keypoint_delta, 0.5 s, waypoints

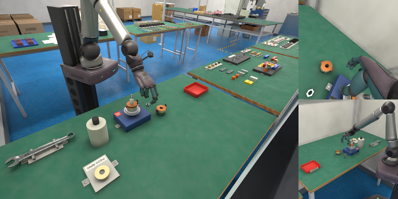R 12 419 607, 2 100 0, 66 -1 -76, 63, tips 14 8 125, 24 86 126, 6 85 125, -10 40 66, -21 39 60. Base. Camera 542, 2 58 82, 100 -4 0

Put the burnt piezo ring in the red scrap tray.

R424499473500500505506500498t500500500i500500500m500500500r500500500l500500500 B500500500
